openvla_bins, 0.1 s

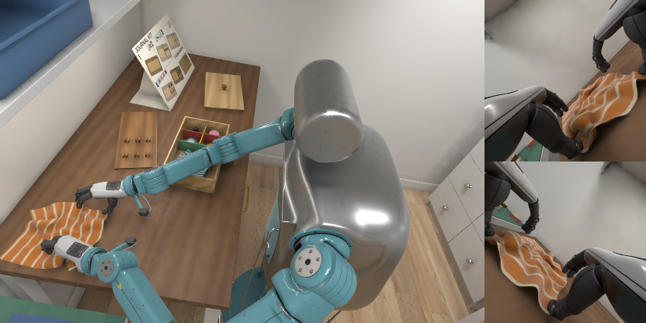R -459 143 940, -62 60 51, -78 -38 -50, 58, tips 15 12 124, 21 84 125, 4 84 125. L -479 254 824, -60 44 67, 74 62 25, 58, tips 15 -11 124, 21 -85 126, 4 -84 125. Base. Camera 853, 14 -70 -70

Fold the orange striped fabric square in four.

128 128 128 128 128 128 205 128 128 128 128 128 128 128 128 128 128 128 128 128 127 128 210 128 128 127 128 128 128 128 128 128 128 128 128
